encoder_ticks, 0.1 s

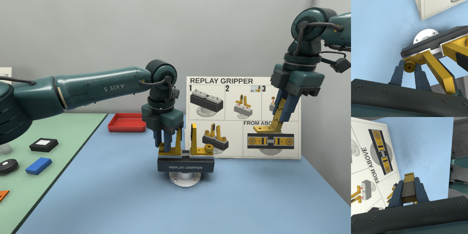R joints 127 41 -118 77 -63 94 -62, 520 -278 1006, 1 1 -100, -100 -5 -1, 23. L joints 101 16 -93 77 -81 93 -155, 512 42 905, 1 1 -100, -60 -80 -2, 24. Torso joints 263. Base. Head 1 29. Camera 120 1 1218, 87 1 -49, 1 -100 0
3495,2509,709,2922,1336,3119,1342,23,3198,2225,993,2924,1129,3105,281,24,263,0,0,2048,2055,2379

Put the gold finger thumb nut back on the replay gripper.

3496,2509,709,2922,1336,3119,1342,10,3194,2222,992,2923,1133,3108,272,18,263,0,0,2048,2055,2379
